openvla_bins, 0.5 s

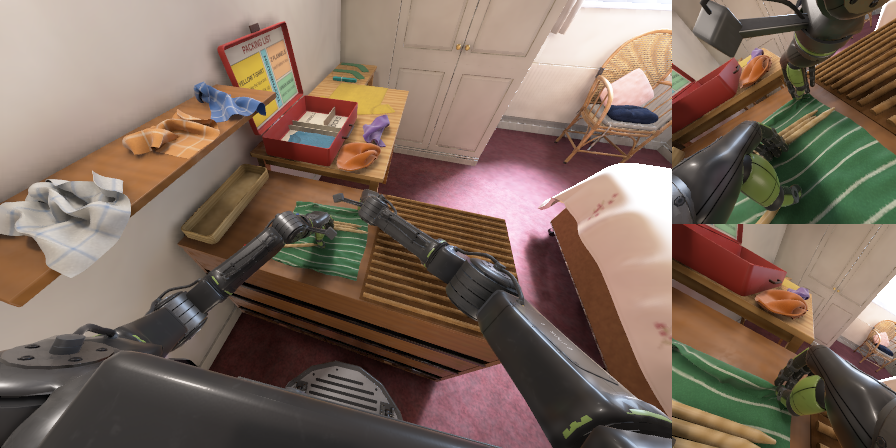R 91 -49 813, -13 41 90, 30 -85 43, 0, tips 15 45 122, 22 56 125, 4 54 124, -13 52 122, -28 53 110. L -31 41 755, 20 58 79, -31 80 -51, 50, tips 15 -12 124, 21 -77 126, 4 -77 125, -12 -78 121, -28 -80 110. Base. Head 12 50. Camera 1314, 0 -64 -77

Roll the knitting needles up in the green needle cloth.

128 128 128 128 128 128 0 128 128 128 128 128 128 128 128 128 128 128 128 128 128 128 130 124 131 124 127 129 167 128 131 128 128 123 128 128 123 128 128 124 128 128 124 128 128 128 128 128 128
